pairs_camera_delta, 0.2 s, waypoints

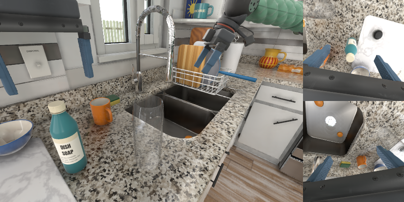R 179 -123 491, -43 82 38, -8 39 -92, 110. L -172 -42 246, -2 89 46, -66 33 -67, 110. Camera 365, 2 -89 -46

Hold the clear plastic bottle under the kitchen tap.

R: position x=-18 y=+18 z=-13 rotation rx=+0.1 ry=-8.7 rz=+1.6 | L: position x=+0 y=+0 z=-1 rotation rx=+0.1 ry=+0.0 rz=+0.0
